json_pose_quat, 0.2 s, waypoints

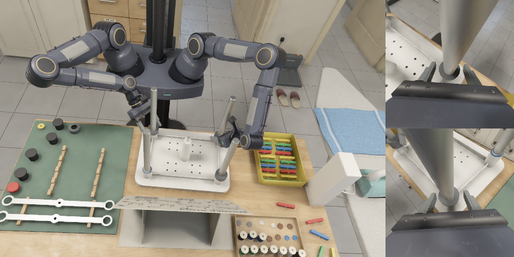R 344 8 75, 47 53 -71, 75 -66 0, 68. L 352 310 75, -60 -38 -70, -54 84 0, 68. Base. Camera 1086 65 1061, -61 10 -79, 0 99 13
{"right": {"position": [0.344, 0.008, 0.075], "rotation": [0.160, -0.842, -0.380, -0.349], "gripper": 0.068}, "left": {"position": [0.352, 0.310, 0.075], "rotation": [0.370, 0.259, -0.886, 0.106], "gripper": 0.068}, "base": [0.000, 0.000, 0.000]}

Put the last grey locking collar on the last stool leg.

{"right": {"position": [0.344, 0.009, 0.074]}}
